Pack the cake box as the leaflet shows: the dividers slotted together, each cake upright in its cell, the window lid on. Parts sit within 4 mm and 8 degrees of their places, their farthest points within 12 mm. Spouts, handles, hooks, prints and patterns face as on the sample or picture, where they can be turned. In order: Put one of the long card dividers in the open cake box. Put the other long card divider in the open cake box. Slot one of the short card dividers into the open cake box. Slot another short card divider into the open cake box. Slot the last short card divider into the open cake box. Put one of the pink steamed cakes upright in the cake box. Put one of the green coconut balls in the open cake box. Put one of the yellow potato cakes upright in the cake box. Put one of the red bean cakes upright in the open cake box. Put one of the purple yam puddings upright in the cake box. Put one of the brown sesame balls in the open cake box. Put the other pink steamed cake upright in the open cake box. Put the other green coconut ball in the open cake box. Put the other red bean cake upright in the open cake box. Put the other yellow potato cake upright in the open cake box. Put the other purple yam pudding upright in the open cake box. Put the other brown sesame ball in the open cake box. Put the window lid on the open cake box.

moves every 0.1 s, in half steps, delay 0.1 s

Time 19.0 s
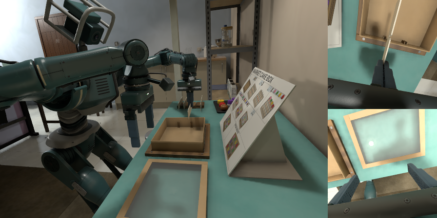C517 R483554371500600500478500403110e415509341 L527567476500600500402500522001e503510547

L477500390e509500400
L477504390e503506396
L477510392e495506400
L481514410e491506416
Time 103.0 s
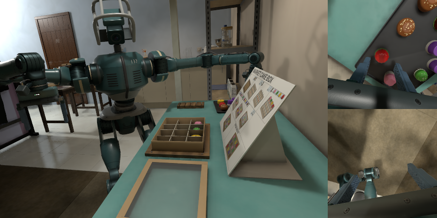C517 R393554409500600500407500464110e329508448 L620575516500600500470500595054e566522567

L500502498
hold
L500502498
L500512498
L500524498500500500497
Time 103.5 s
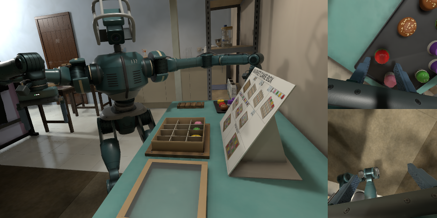C517 R393554409500600500407500464110e329508448 L620576516500600500470500595054e565522568

L502538500
L500544500500500500497
L500540500
L500532500
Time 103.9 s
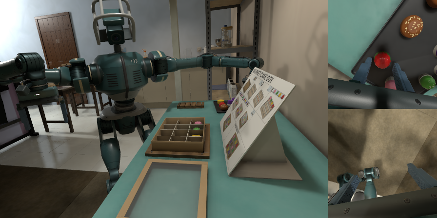C517 R393554409500600500407500464110e329508448 L620583516500600500470500595048e566522567

L500518500
hold
hold
L500498500500500500497
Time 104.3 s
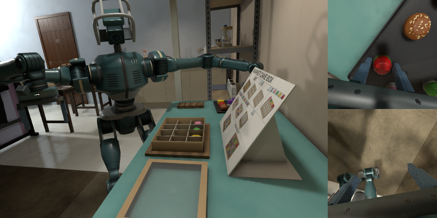C517 R393554409500600500407500464110e329508448 L620587515500600500470500595048e566522566

hold
L500500500500500500497
hold
L500500500500500500497
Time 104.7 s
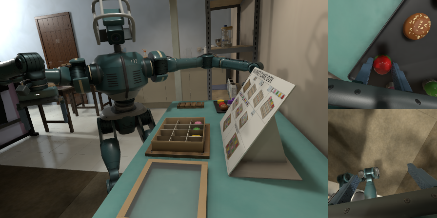C517 R393554409500600500407500464110e329508448 L620587515500600500470500595042e566522566

hold
hold
L500500500500500500497
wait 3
L500500500500500500497
L500500500500500500496
L500500500500500500508
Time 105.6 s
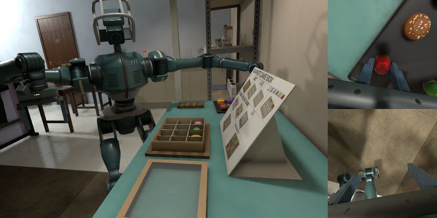C517 R393554409500600500407500464110e329508448 L620587515500600500470500595036e566522566

L500498500
L500498500500500500508
L500496500
L500498500
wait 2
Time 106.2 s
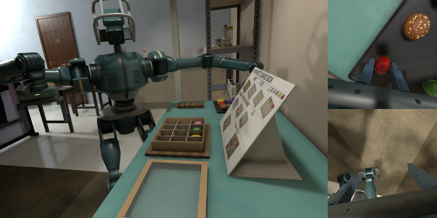C517 R393554409500600500407500464110e329508448 L620587515500600500470500595034e566522566

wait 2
L500476500
L500450498
L496428494
L490418486500504500500
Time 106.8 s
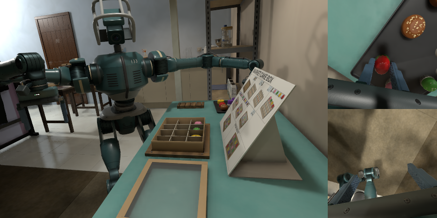C517 R393554409500600500407500464110e329508448 L620582515500600500470500595034e566522567

L472420466500514500500
L453428445502522500500
L439436433502526500500
L433442429500528502500
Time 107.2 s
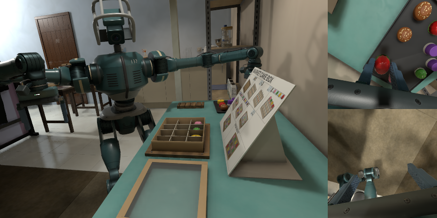C517 R393554409500600500407500464110e329508448 L615565509501600500479500598034e566521565

L427454431500530502500
L419466435500530502500
L411478437500528502500
L407490441500528502500
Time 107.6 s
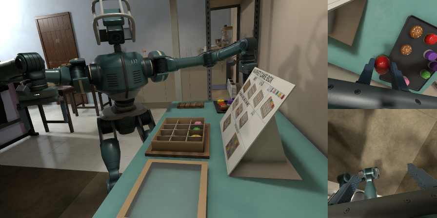C517 R393554409500600500407500464110e329508448 L599555494500600501500499600034e568519560

L405498441500528502500e504490474
L407502441498526502500e502484466
L409506435498528502500e507490454
L413508431500528500500e505492442
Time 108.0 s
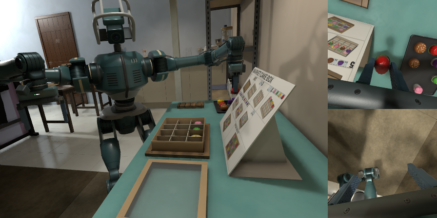C517 R393554409500600500407500464110e329508448 L579554482500600500521500598034e569517553

L415512425500528502500
L423514421500528502500
L429518417500528502500
L433522413498528500500
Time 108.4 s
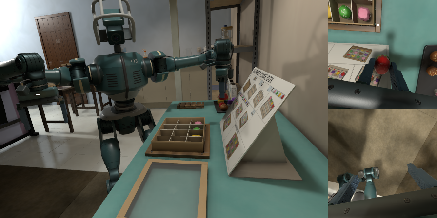C517 R393554409500600500407500464110e329508448 L561556466500600501541499591034e569516539

L435522413498526500500
L433522411498528500500
L435522411500528500500
L437522413498526500500e463496408
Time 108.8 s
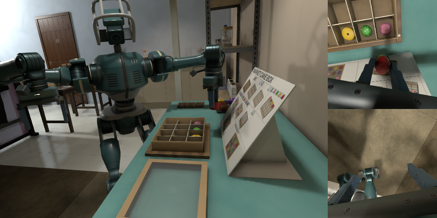C517 R393554409500600500407500464110e330508448 L547560447500600501559500581034e566516519

L435522413498526500500
L435522413498528500500
L437530413500528500500
L441534417498526500500
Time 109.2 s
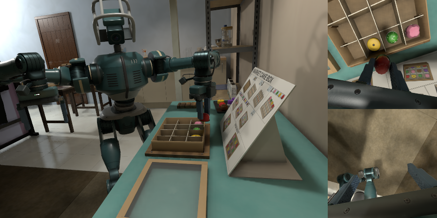C517 R393554409500600500407500464110e329508448 L533565429500600501574500568034e557516500

L451534433498522500500
L465528454498516500500
L482518476498510500500
hold
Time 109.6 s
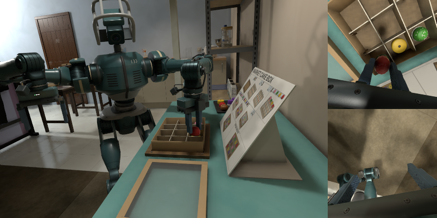C517 R393554409500600500407500464110e329508448 L522572414500600501584500555034e545520486

L502498500500500500500
hold
hold
L500512502500498498500
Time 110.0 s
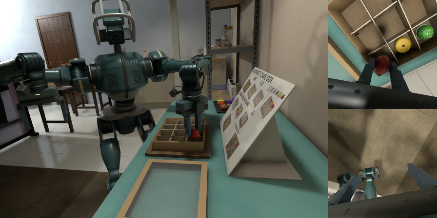C517 R393554409500600500407500464110e329508448 L522573413500600500585500553034e544520485

L498528504
L498544504e502516502
L498554502e502516504
L500548500
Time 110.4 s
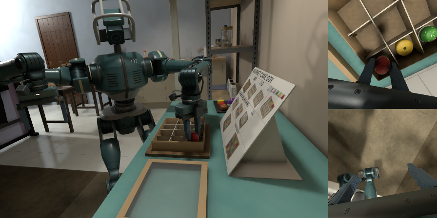C517 R393554409500600500407500464110e329508448 L521578414501600500584499554034e545522485

L500542502500500500510
L500518500498500500505
hold
L500500500500500500500
